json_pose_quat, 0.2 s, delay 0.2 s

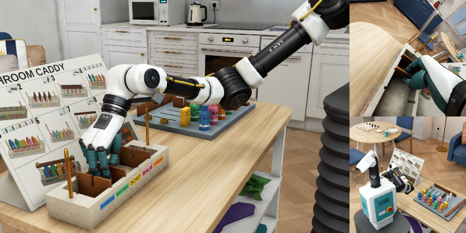R 566 -481 45, 2 0 -100, 97 24 2, 2, tips 16 37 124, 25 54 126, 7 54 125, -10 43 56, -22 42 51. Base. Camera 1014 113 429, -71 -62 -32, -66 76 -1
{"arm": {"position": [0.566, -0.481, 0.045], "rotation": [0.006, 0.616, 0.787, 0.006], "gripper": 0.002, "thumb": [0.016, 0.037, 0.124], "index": [0.025, 0.054, 0.126], "middle": [0.007, 0.054, 0.125], "ring": [-0.010, 0.043, 0.056], "little": [-0.022, 0.042, 0.051]}, "base": [0.000, 0.000, 0.000]}

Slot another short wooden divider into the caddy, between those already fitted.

{"arm": {"position": [0.566, -0.482, 0.046], "rotation": [0.006, 0.617, 0.787, 0.006], "gripper": 0.017, "thumb": [0.015, 0.031, 0.124], "index": [0.024, 0.062, 0.126], "middle": [0.007, 0.063, 0.125], "ring": [-0.010, 0.042, 0.060], "little": [-0.022, 0.041, 0.054]}}
